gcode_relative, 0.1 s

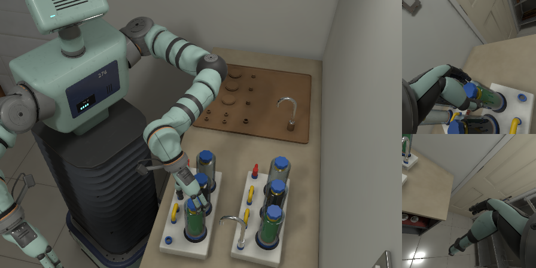R 472 -405 1126, 0 0 -100, 100 0 0, 81, tips 13 -10 103, 18 89 104, 3 90 105. L 553 -59 1021, 0 0 -100, -100 -1 0, 50, tips 13 -10 105, 17 -74 105, 3 -72 105. Base. Camera 951 -449 1906, -45 50 -74, 74 67 0

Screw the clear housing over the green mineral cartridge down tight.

T1 G91 G1 X-0.3 Y0.4 Z0.2
T2 G91 G1 X-6.7 Y-4.3 Z-0.9 A0.0 B0.0 C0.0 S35.5
T2 M100 (index) 0.4 2.1 0.0
